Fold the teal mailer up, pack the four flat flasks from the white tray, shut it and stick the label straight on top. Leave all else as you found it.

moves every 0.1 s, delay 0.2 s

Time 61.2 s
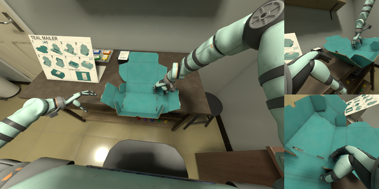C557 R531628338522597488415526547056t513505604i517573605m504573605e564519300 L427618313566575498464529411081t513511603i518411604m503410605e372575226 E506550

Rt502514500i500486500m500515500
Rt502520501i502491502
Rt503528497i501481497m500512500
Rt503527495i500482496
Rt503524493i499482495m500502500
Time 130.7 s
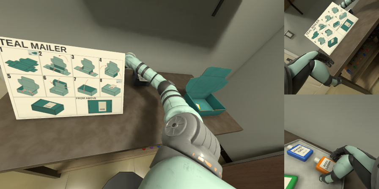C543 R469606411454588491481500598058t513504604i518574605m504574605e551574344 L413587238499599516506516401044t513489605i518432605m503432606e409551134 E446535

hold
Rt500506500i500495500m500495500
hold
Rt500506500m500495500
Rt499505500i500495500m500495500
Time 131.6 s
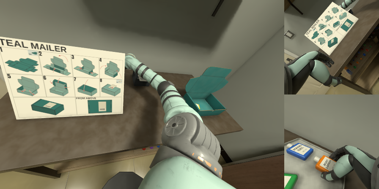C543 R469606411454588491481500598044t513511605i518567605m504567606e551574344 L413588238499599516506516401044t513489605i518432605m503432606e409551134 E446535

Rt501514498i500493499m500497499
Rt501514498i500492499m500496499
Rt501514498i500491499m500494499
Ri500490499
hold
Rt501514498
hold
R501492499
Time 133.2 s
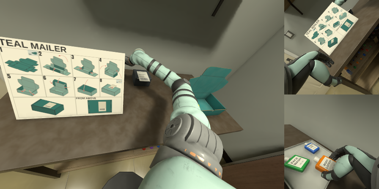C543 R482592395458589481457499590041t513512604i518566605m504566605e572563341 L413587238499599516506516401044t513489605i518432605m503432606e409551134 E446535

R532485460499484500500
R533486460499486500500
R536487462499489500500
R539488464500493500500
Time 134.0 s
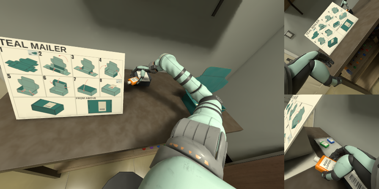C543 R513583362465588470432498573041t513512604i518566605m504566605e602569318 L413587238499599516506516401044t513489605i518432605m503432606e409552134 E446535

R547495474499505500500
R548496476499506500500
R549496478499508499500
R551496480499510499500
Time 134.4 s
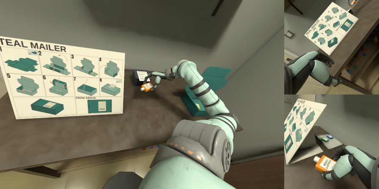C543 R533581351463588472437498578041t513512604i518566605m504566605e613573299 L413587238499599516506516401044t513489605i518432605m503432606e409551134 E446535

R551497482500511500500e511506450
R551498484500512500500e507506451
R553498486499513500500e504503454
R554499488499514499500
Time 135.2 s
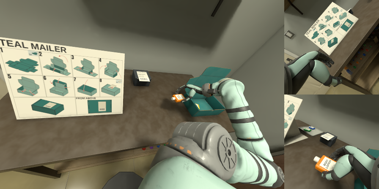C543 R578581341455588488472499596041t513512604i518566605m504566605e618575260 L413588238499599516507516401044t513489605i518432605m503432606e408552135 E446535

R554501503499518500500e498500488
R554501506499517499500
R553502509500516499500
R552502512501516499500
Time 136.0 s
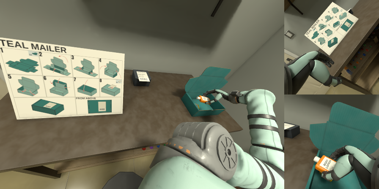C543 R623583350454588510520500598041t513512604i518566605m504566605e619574260 L413588238499599516507516401044t513489605i518432605m503432606e408552135 E446535

R549503520501513499500
R537503516501510499500
R518501507
hold
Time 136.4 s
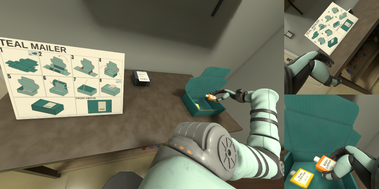C543 R641584358455588517535500594041t513512604i518566605m504566605e620572268 L413588238499599516506516401044t513489605i518432605m503432606e408552135 E446535

R501499498500501499500
hold
hold
hold
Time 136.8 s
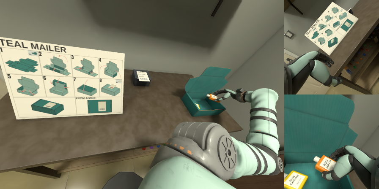C543 R644585359457588518538499592041t513512604i518566605m504566605e620571270 L413588238499599516506516401044t513489605i518432605m503432606e408552135 E446535

hold
hold
R501499500
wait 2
R500498499
R500501499
R500516500
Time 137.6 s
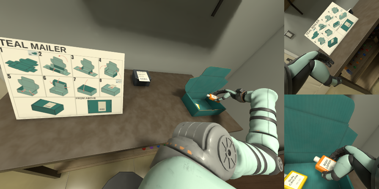C543 R644585360457588519538499592041t513512604i518566605m504566605e620571270 L413588238499599516506516401044t513489605i518432605m503432606e408552135 E446535

R500532501
R500539502
R499537502e490525505
R500528500
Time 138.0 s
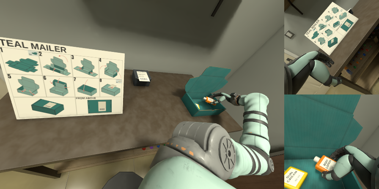C543 R643595360457588519538499592041t513512604i518566605m504566605e619576270 L413588238499599516507516401044t513489605i518432605m503432606e408552135 E446535

R500518500
R500508499
hold
hold
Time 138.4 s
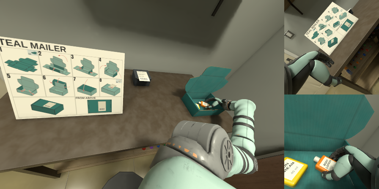C543 R643607361457588518538499592041t513512604i518566605m504566605e615584272 L413587238499599516506516401044t513489605i518432605m503432606e408552135 E446535

R501498499
Rt500511499i499493499m500496499
Rt500504500i500498500m500499500
Rt500499500i500501500m500501500
Rt500499500
Rt500499500i500502500m500502500
Rt500498500i500502500m500503500
Rt500495500i500506500m500506500
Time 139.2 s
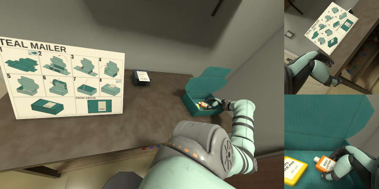C543 R643607361457588518538499592045t513510605i518567605m504568606e615584272 L413587238499599516506516401044t513489605i518432605m503432606e408552135 E446535

Rt500494500i500507500m500507500
Rm500505500
hold
hold
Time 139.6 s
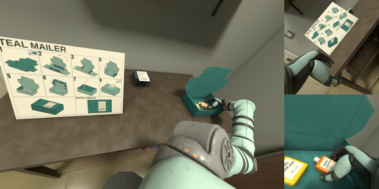C543 R643607361457588518538499592056t513505605i518574605m504574606e615584272 L413587238499599516506516401044t513489605i518432605m503432606e408552135 E446535

hold
R500495499
R500478499
R499460498
R494453495500499500500
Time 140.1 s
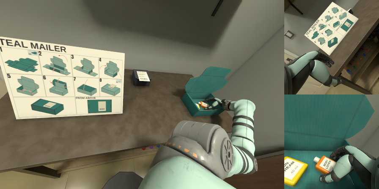C543 R643605361457588519538499592059t513504605i518575605m504575606e616582271 L413587238499599516506516401044t513489605i518432605m503432606e408552135 E446535

R486456491500497500500
R473469484500494500500e503491482
R461481477500492501500e498501474
R455486476500490501500e497502474
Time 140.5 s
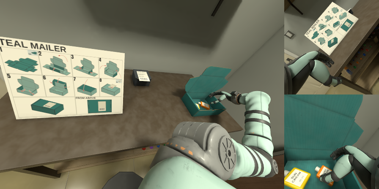C543 R640588359457589518537499593059t513504605i518575605m504575606e619574268 L413587238499599516506516401044t513489605i518432605m503432606e408552135 E446535

R453488477500488501500
R452490480500486501500
R451492483500485501500
R450494486500484501500e498502494
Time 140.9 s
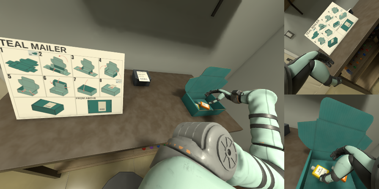C543 R618581348455589510521499598059t513504605i518575605m504575606e618574255 L413588238499599516507516401044t513489605i518432605m503432606e408552135 E446535

R449495488500483501500
R448497493500482501500
R448498497499482501500
R448499501499483501500e503503522
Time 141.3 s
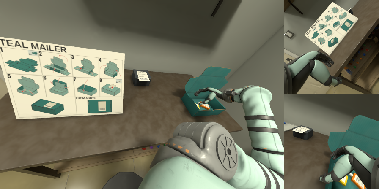C543 R599579342454589501500499600059t513504605i518575605m504575606e618574253 L413588238499599516507516401044t513489605i518432605m503432606e408552135 E446535

R448500505500484502500
R448500510500485502500
R448500514500486501500
R450501517501488500500e498502545
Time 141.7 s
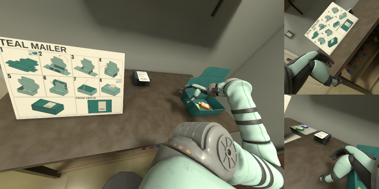C543 R572579343455589487472500596059t513504605i518575605m504575606e620573266 L413588238499599516507516401044t513489605i518432605m503432606e408552135 E446535

R451501519501490501500e493502550
R451500521500492501500e490499552
R452501523500493501500
R453502525501494501500
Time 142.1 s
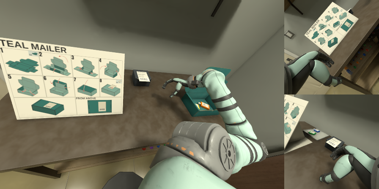C543 R550580350458588479455500590059t513504605i518575605m504575606e617573288 L413588238499599516507516401044t513489605i518432605m503432606e408552135 E446535

R454503526501495500500
R455503527501495500500
R455503527501495501500e474494544
R455505528501496501500e470495542
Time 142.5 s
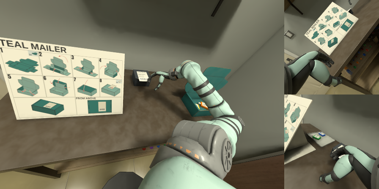C543 R531581360460588475448501585059t513504605i518575605m504575606e612570304 L413588238499599516507516401044t513489605i518432605m503432606e408552135 E446535

R455507528502496501500
R455508527502496501500
R455510525501496501500
R454511523501497500500
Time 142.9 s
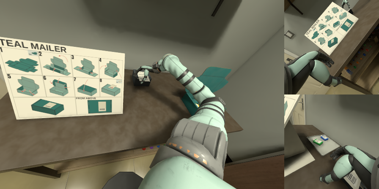C543 R509585373462588472441500581059t513504605i518575605m504575606e595565326 L413588238499599516506516401044t513489605i518432605m503432606e409552134 E446535

R454511522501498500500e460495528
R454511519e458506524
R452511515e456514520
R450509510502502501500
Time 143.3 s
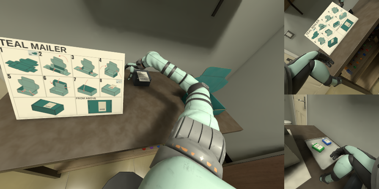C543 R491590382464588470437501578059t513504605i518575605m504575606e583561336 L413588238499599516507516401044t513489605i518432605m503432606e409552134 E446535

R448508505502504501500
R447505501501507501500
R450503498501508501500
R469500497
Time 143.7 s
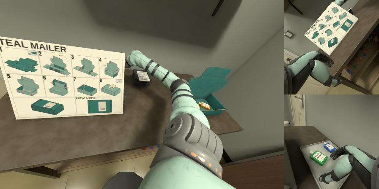C543 R466596386463588471440501580059t513504605i518575605m504575606e558569344 L413587238499599516506516401044t513489605i518432605m503432606e409551134 E446535

R489498498
R499498499501501500500
hold
hold
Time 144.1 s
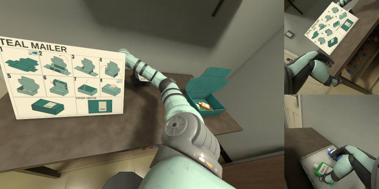C543 R456597386461588474444500583059t513504605i518575605m504575606e552570345 L413587238499599516506516401044t513489605i518432605m503432606e409551134 E446535

R501512500
R501523500500500501500
R501523500
R501517500
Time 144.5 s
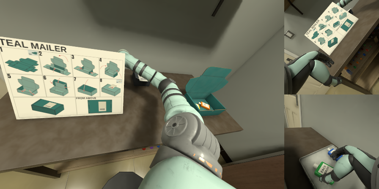C543 R455601386461588475445500583059t513504605i518575605m504575606e552573344 L413588238499599516506516401044t513489605i518432605m503432606e409551134 E446535

R501508499
hold
R500501499
Rm499499500
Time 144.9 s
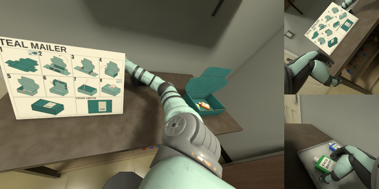C543 R455607386460588475445499583059t513504605i518575605m504576605e552576343 L413587238499599516506516401044t513489605i518432605m503432606e409551134 E446535

Rt500502500i500498500m499497500
Rt500505500i500496500m499495500
Ri500495500
Rt500504500i500495500
Rt500504500i500495500m499495501
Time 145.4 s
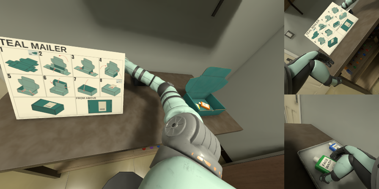C543 R455607386460588475445499583056t513506605i518573605m504575605e552576343 L413588238499599516506516401044t513489605i518432605m503432606e409552135 E446535

Rt500504500i500495500
Rt500504500i500495500
Rt500499500i500499500m499495500
hold
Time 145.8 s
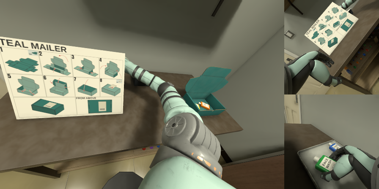C543 R455607386460588475445498583048t513510605i518567605m504573605e552576343 L413587238499599516506516401044t513489605i518432605m503432606e409552134 E446535

hold
Rm499495500
hold
Rm499495500
Rm499495500
hold
Rm499495501
hold
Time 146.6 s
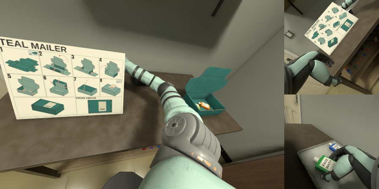C543 R455607386460588475445498583046t513509605i518567606m504569605e552576343 L413587238499599516506516401044t513489605i518432605m503432606e409552134 E446535

Rm499495500
Rm500495500
Rm500495500
Rm499495500
Rm499495500
Rt500504500i500497500m499499500
Rt500510499i500494499m500498499
Rt501515498i500491498m500496499
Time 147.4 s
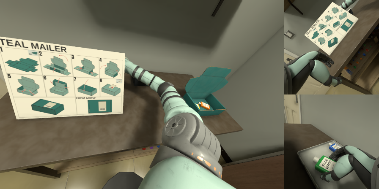C543 R455607386460588475445498583045t513509605i518567605m504566605e552576343 L413587238499599516506516401044t513489605i518432605m503432606e409552135 E446535

hold
Ri499490499m499493500
Rt501513498
hold
hold
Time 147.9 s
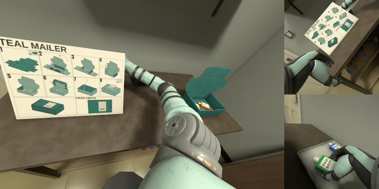C543 R455607386460588475445499583042t513511604i518565605m504566605e552576343 L413587238499599516506516401044t513489605i518432605m503432606e409551134 E446535

R501489499
R504478499
R518472500499496500500t500512499i500492499m500496499
R533474500500492500500t500511499i500494499
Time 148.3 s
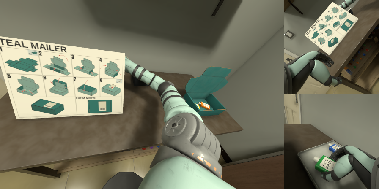C543 R456604386460588475445499584041t513511604i517564605m503565606e552575343 L413587238499599516506516401044t513489605i518432605m503432606e409551134 E446535

R543479498500490500500t500512499i500493499
R548483494500488500500t500514499i500492499m500495499e535487493
R549484488500488500500t500515498i500491498e537488489
R547484482499489500500e538487486
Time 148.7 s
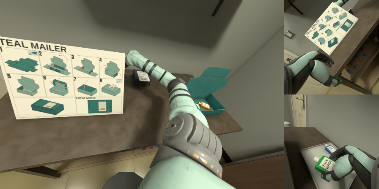C543 R473593385464588470433499575042t512510604i517564605m503565605e567566342 L413587237499599516506516401044t513489605i518432605m503432606e409551134 E446535

R544485476499491499500e538488483
R542487471500492499500e536494481
R542488469500494500500e537502476
R542489469e534508474
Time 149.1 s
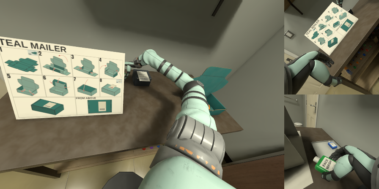C543 R490588377468588466425499566041t512511604i517564605m503565605e580562337 L413587238499599516506516401044t513489605i518432605m503432606e409551134 E446535

R543490469499500500500
R544492470499502499500
R546494472499504499500
R546494474499506500500
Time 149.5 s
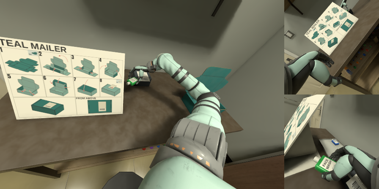C543 R509585364468588465423498564041t512511604i517564605m503565605e596565325 L413588238499599516506516401044t513489605i518432605m503432606e409552134 E446535

R547495475499509500500
R549496477500510499500
R550497479500511499500e521507451
R550497480499513500500e517506449
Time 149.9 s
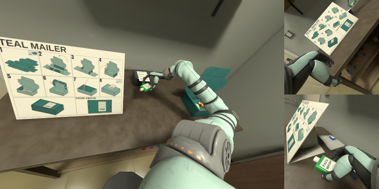C543 R532583353464588470433498574041t512511604i517564605m503565605e613571301 L413588238499599516506516401044t513489605i518432605m503432606e408552135 E446535

R550497481499514500500e513506448
R551498482499514500500
R551499485500515499500
R552498487500517499500
